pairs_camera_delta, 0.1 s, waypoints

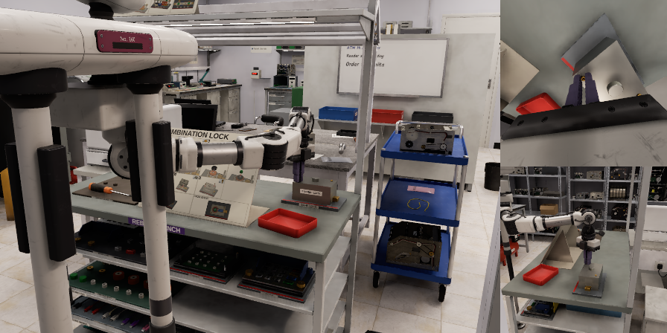R 173 42 1521, -1 97 25, 80 -14 58, 8. Base. Camera 514, 1 -97 -25

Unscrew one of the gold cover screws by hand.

position x=+0 y=+0 z=+1 rotation rx=+0.2 ry=-16.2 rz=-4.2 grip=-8 | base forward=-1 left=+0 turn_left=+0.0
